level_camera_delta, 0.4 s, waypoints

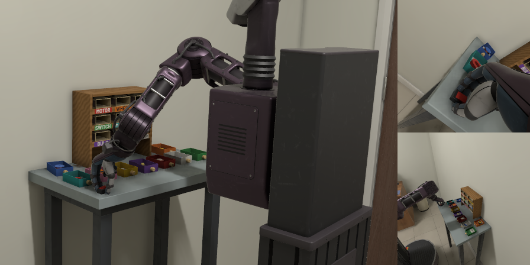R -218 435 1379, 0 100 0, -75 0 67, 18, tips 13 24 104, 20 55 105, 5 54 105, -8 34 56, -18 33 50. Base. Camera 1297, 1 20 98, 100 -5 0

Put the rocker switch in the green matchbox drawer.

R500498500500500500482t500508498i499496499m500496499r500500499l500500500 B500500500
